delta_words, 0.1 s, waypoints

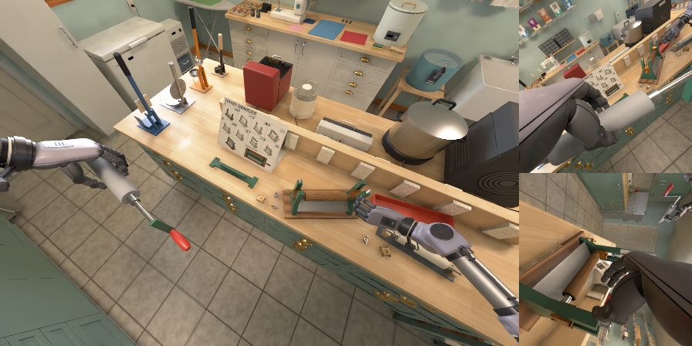R 428 677 236, 0 57 82, -100 0 -1, 46, tips 15 17 124, 23 77 125, 5 77 125, -14 78 122, -35 78 109. L -380 394 214, 11 99 -9, -64 0 -76, 38, tips 15 -19 124, 23 -72 126, 5 -73 126, -13 -73 122, -33 -71 109. Base. Head 0 60. Camera 902, 0 87 50, 100 0 0

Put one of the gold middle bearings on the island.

R right 16 down 9 away 9 tipaway 0 close 1t500500500i500500500r500500500l500499500 L up 3 tipaway 0 close 15t502475493i499514497m500507498r500503499l500501500 B500500500
